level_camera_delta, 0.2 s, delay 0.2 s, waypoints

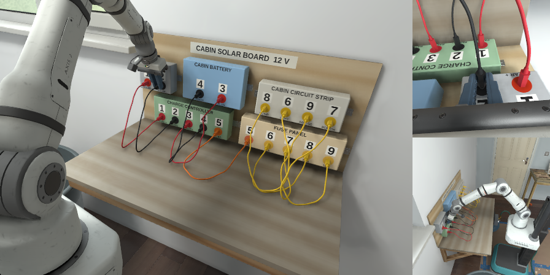R -174 339 1039, 18 92 36, -90 0 44, 15. Camera 547, 3 48 88, 100 -6 0

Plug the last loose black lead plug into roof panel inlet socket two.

R510501520501500500485
